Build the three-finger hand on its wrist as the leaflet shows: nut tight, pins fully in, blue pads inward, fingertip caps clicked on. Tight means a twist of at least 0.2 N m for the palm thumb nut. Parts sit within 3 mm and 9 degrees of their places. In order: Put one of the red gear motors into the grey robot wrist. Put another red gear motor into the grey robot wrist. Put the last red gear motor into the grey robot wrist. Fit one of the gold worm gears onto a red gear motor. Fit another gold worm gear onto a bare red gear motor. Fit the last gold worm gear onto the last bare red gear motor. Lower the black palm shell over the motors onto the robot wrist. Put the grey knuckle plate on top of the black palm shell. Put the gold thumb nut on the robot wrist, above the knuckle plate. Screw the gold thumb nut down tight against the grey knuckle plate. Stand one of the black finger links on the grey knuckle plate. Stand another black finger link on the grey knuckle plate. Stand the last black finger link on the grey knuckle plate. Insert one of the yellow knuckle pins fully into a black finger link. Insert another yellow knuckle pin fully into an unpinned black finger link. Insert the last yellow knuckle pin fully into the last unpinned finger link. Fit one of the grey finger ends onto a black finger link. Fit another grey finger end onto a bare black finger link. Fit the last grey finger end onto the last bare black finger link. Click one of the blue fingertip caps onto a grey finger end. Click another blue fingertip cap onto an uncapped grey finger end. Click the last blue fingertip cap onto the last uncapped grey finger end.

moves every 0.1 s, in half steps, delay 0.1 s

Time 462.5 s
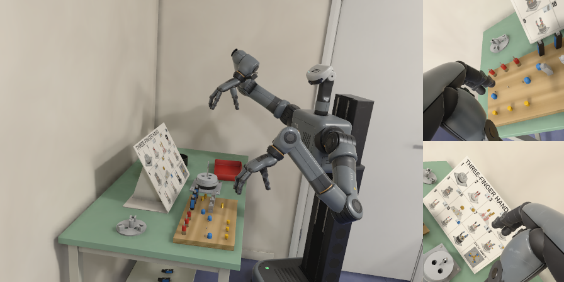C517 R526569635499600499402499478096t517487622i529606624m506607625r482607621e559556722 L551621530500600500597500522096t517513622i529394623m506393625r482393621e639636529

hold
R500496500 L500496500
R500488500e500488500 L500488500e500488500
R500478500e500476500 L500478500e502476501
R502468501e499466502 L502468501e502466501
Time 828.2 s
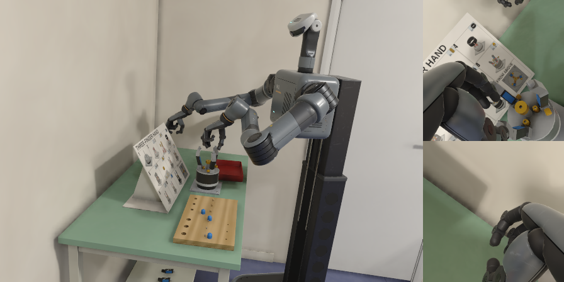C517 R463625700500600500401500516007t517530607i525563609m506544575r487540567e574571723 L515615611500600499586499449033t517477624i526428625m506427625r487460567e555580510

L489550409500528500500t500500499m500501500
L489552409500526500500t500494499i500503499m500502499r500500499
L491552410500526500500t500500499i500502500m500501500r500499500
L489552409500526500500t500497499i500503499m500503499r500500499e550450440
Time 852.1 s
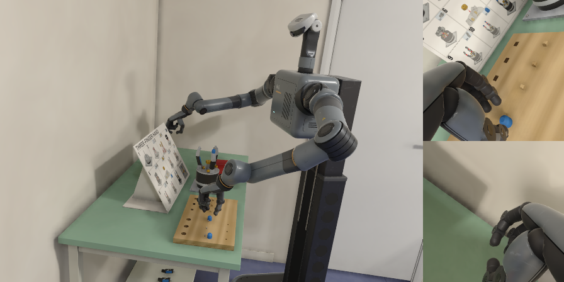C517 R463625700500600500401500516007t517530607i525563609m506544575r487540567e574571723 L515654539500600499580500439028t516476624i526431625m506431624r487460566e595561478

L500522500
L500512500
hold
hold
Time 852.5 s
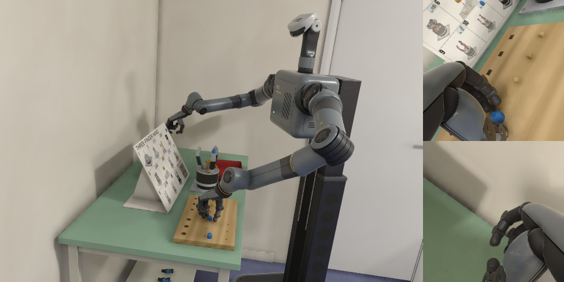C517 R463625700500600500401500516007t517530607i525563609m506544575r487540567e574571723 L515658539500600500579500439028t516476624i526431625m506431624r487460566e595563478

hold
Lt500494500i499506499m500504500
hold
Li499506500m500504500
Lt500496500i500504500m500504500
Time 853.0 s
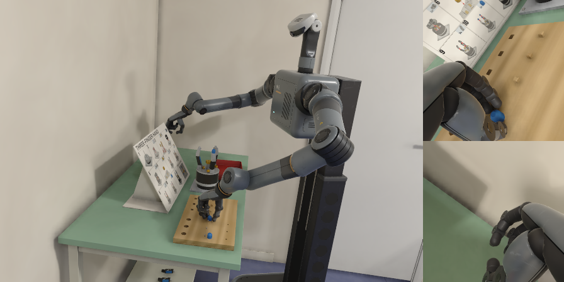C517 R463625700500600500401500516007t517530607i525563609m506544575r487540567e574571723 L515658539500600500579500439018t517471624i525437624m506435624r487460566e595563478

Lt500496500i500504500m500504500
Lt500496500i500505500m500504500
Lt500495500i500504500m500505500
Lt500501500i500499500
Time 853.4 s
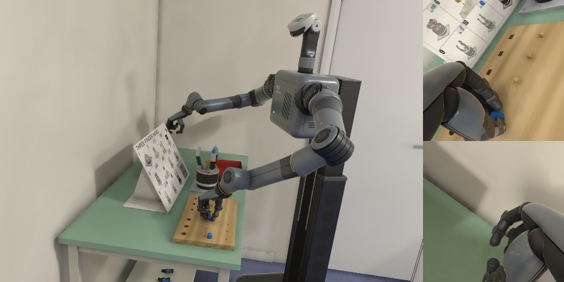C517 R463625700500600500401500516007t517530607i525563609m506544575r487540567e574571723 L515658539500600500579500439011t516467624i525440625m506440624r487460566e595563478

Lm500505500
Lt501494498i500504499m500501499
Lt501487496i499507498m500502498r500500498
Lt501488497r500500497
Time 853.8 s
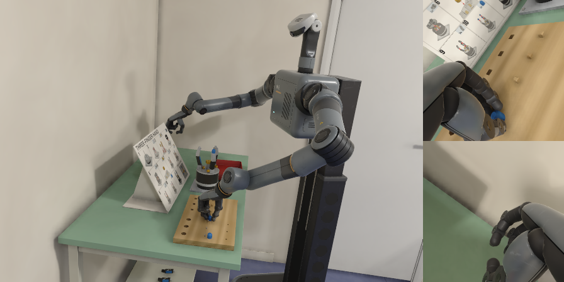C517 R463625700500600500401500516007t517530607i525563609m506544575r487540567e574571723 L515658539500600500579500439009t516467623i525441625m506441624r487460566e595563478

Lt501489497m500503498
Lt502489497i499507498m500504498r500500497
Lr500500497
Lt502489497
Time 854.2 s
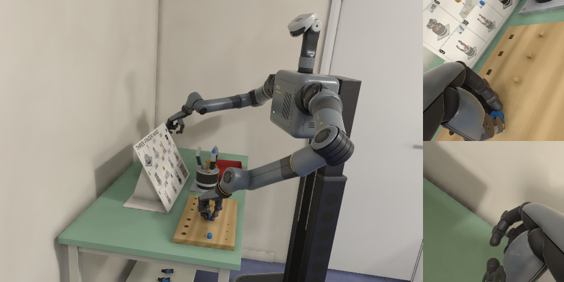C517 R463625700500600500401500516007t517530607i525563609m506544575r487540567e574571723 L515658539500600500579500439007t516465623i525441625m506441624r487460562e595563478

Lm500504499r500500497
L500496500t502489497i499508498
L500490500t502488496m500505498r500499497
L500478506i499508497
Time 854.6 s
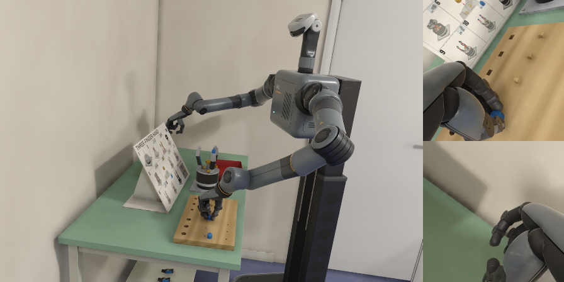C517 R463625700500600500401500516007t517530607i525563609m506544575r487540567e574571723 L515657539500600500579500439007t516465623i525441625m506442624r487459559e595562478

L499466514500504500500r500499498
L494456530500512500500t502488496r500499499
L493450551500518500500i499508497r500499499
L488446573502524501500t502487496m500505498r500499499
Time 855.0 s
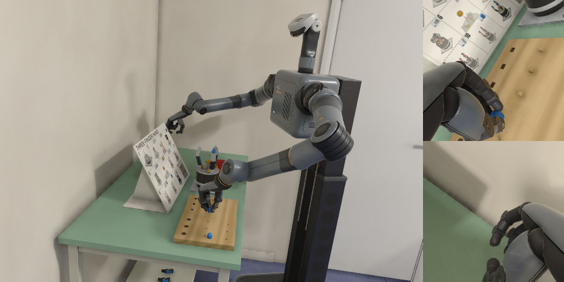C517 R463625700500600500401500516007t517530607i525563609m506544575r487540567e574571723 L514648545500600500575500433006t516464623i525442625m506442624r487458557e592558478

L484448588503530499500t502486496i499509497
L483448597503534499500
L484446599502536501500
L484446599502534501500
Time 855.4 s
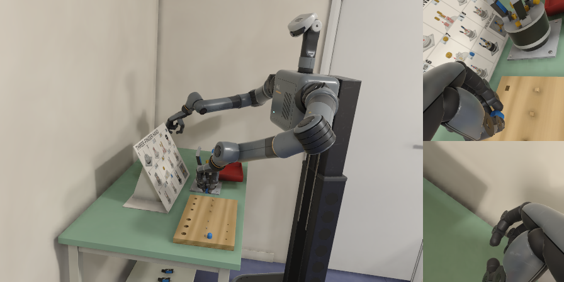C517 R463625700500600500401500516007t517530607i525563609m506544575r487540567e574571723 L510637566500600502556502417006t516464623i525441625m506442624r486457556e577556481

L482446598503534499500e416480537
L482446598503534499500
L482446598503534499500
L482448598501534498500
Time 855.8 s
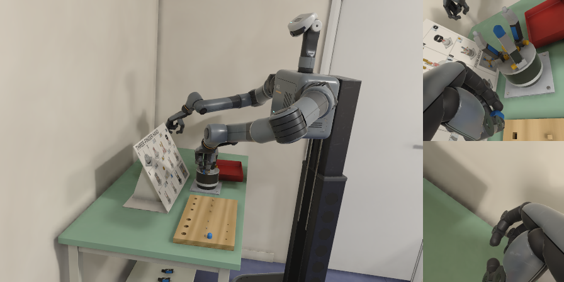C517 R463625700500600500401500516007t517530607i525563609m506544575r487540567e574571723 L507625587501600503534503406006t516464623i525441625m506442624r486457556e560552491

L482446598501534498500
L482446598503534499500
L480446600503534499500
L482452594502532501500
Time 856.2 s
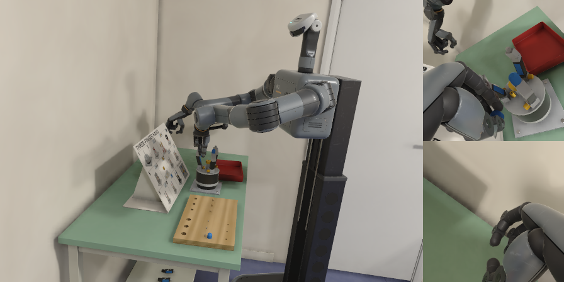C517 R463625700500600500401500516007t517530607i525563609m506544575r487540567e574571723 L503614609503600503508503400006t516464623i525442625m506442624r486457556e544550506

L484460588502530501500e453494580
L487476570503524499500e462494573
L491492550501516498500e475502557
L495504528500510500500
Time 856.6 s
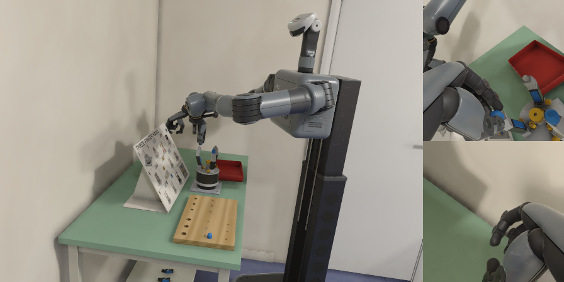C517 R463625700500600500401500516007t517530607i525563609m506544575r487540567e574571723 L500609624505600503490504401006t516464623i525441625m506442624r486457556e536549522

L497510512
L500512500
L501506498
hold
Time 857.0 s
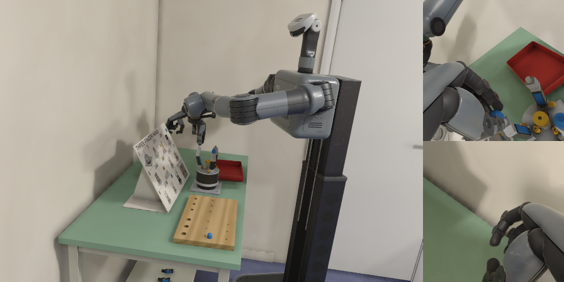C517 R463625700500600500401500516007t517530607i525563609m506544575r487540567e574571723 L500610626504600504488504401007t516465624i525441625m506442624r486457556e535551524

hold
L498502499501500496500
L496504499501500492500
L496506499503500488500
L496506499502500490500
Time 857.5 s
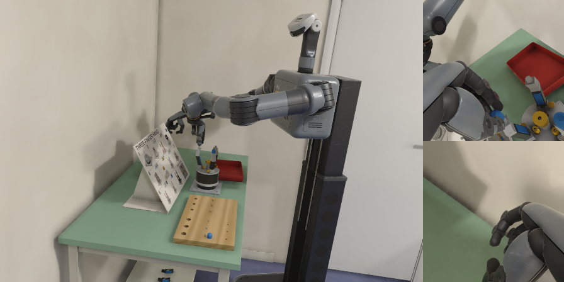C517 R463625700500600500401500516007t517530607i525563609m506544575r487540567e574571723 L499611626508600504488505401007t516465624i525441625m506442624r486457556e535552525

L498504499500500494500
hold
hold
hold
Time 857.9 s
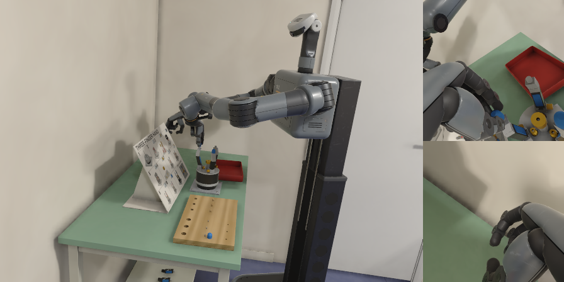C517 R463625700500600500401500516007t517530607i525563609m506544575r487540567e574571723 L499612626512599505489506401007t516465624i525441625m506442624r486457556e535553526

L501500498
L501502498
L500504500
L499504502
L500504500
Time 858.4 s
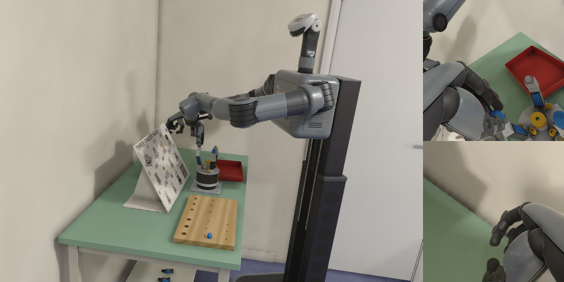C517 R463625700500600500401500516007t517530607i525563609m506544575r487540567e574571723 L499612626512599505489506401007t516465624i525441625m506442624r486457556e535554526

L501506498
L501508498
L502506501
L502504501
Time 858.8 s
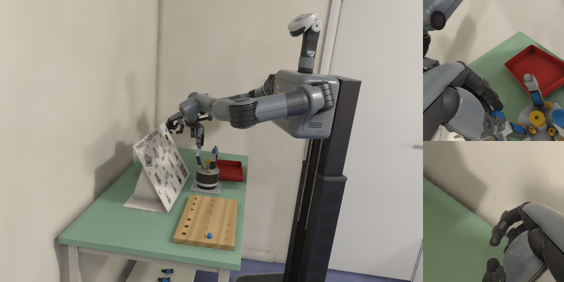C517 R463625700500600500401500516007t517530607i525563609m506544575r487540567e574571723 L499614626512599505489506401007t516465624i525441625m506442624r486457556e535554526

hold
Lt504485495i499511496
hold
hold
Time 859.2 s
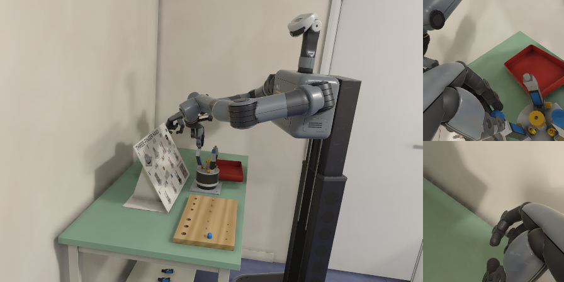C517 R463625700500600500401500516007t517530607i525563609m506544575r487540567e574571723 L499614626512599505489506401007t517465624i525441625m506442624r486457556e535554526

Lt501492498i500505498m500503499
Lt499500500i500501500m500499500
L500502500t499501500i500499500
L500500500t500501500i500498500m500498500
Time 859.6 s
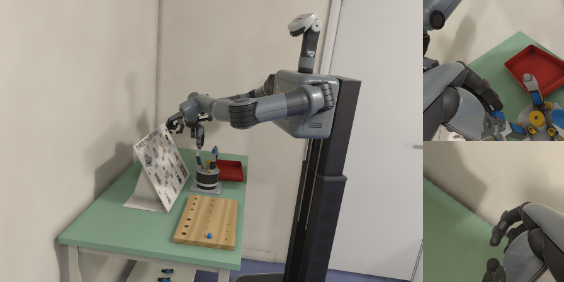C517 R463625700500600500401500516007t517530607i525563609m506544575r487540567e574571723 L499614626512599505489506401010t516467624i525440625m506440624r486457556e535555526

L500496500499500502500t500502500i500498500m500498500
L500492500499500504500t500502500i500497500m500497500
L502488501497500507500t500505500i500495500m500494500r500501504
L504484501494500509500m500496500r500501505
